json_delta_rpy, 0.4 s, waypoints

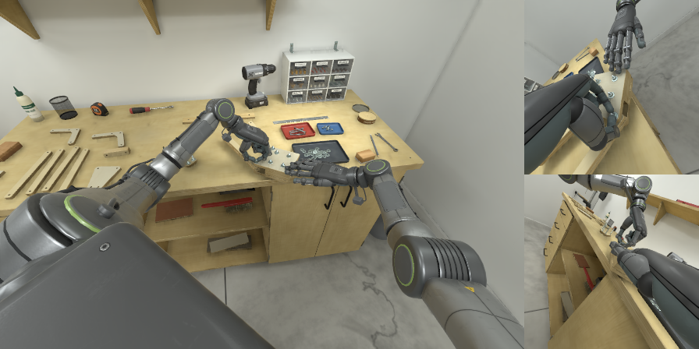R 682 244 910, -3 38 -92, -9 92 38, 27, tips 66 123 89, 30 164 123, 5 173 131, -20 166 123, -47 145 104. L 653 467 960, 0 0 -100, -71 71 0, 0, tips 20 -42 128, 23 -66 130, 7 -53 75, -12 -51 66, -26 -50 60. Camera 122 52 1545, 58 42 -70, 59 -81 0

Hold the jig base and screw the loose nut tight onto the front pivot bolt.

{"right": {"position": {"x": -0.9, "y": -0.6, "z": -3.8}, "rotation": {"roll": -1.5, "pitch": 0.2, "yaw": 0.1}, "grip": 0.11, "thumb": {"thumb_x": 0.2, "thumb_y": -0.1, "thumb_z": 0.0}, "index": {"index_x": 0.3, "index_y": 0.9, "index_z": -0.9}, "middle": {"middle_x": 1.0, "middle_y": -11.1, "middle_z": 7.9}, "ring": {"ring_x": 0.3, "ring_y": -0.3, "ring_z": 0.0}, "little": {"little_x": 0.0, "little_y": 0.4, "little_z": 0.3}}, "left": {"position": {"x": 1.3, "y": -2.3, "z": -1.5}, "rotation": {"roll": -0.1, "pitch": 0.0, "yaw": -30.1}, "thumb": {"thumb_x": 1.1, "thumb_y": -7.0, "thumb_z": -3.1}, "index": {"index_x": 0.9, "index_y": 5.7, "index_z": -2.9}, "middle": {"middle_x": 0.0, "middle_y": 0.3, "middle_z": 0.8}, "ring": {"ring_x": -0.2, "ring_y": -0.3, "ring_z": -0.1}, "little": {"little_x": 0.5, "little_y": 0.0, "little_z": -0.1}}}
